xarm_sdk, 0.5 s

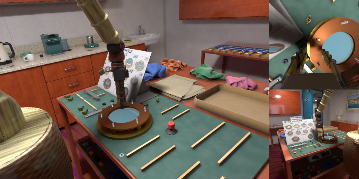R 533 127 65, -7 -10 -99, -49 -86 12, 58. Base. Camera 109 -586 487, 53 75 -40, 79 -61 -8
arm.set_servo_cartesian([532.7, 126.9, 64.9, 173.3, 0.6, -29.5])
arm.set_gripper_position(374)
base.move(0.0, 0.0, 0.0)

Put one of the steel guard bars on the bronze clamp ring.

arm.set_servo_cartesian([530.7, 130.4, 89.3, 173.5, 0.8, -28.6])
arm.set_gripper_position(370)
base.move(-0.1, -0.2, 0.0)
